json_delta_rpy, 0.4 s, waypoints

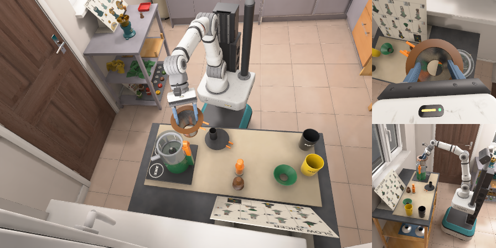R 631 90 383, 47 28 -83, 51 -86 0, 69. Camera 1062 407 1153, -44 -34 -83, -39 91 -16

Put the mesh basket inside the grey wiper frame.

{"arm": {"position": {"x": 51.5, "y": -73.5, "z": 4.8}, "rotation": {"roll": -0.5, "pitch": -0.3, "yaw": 11.9}, "grip": 0.66}}
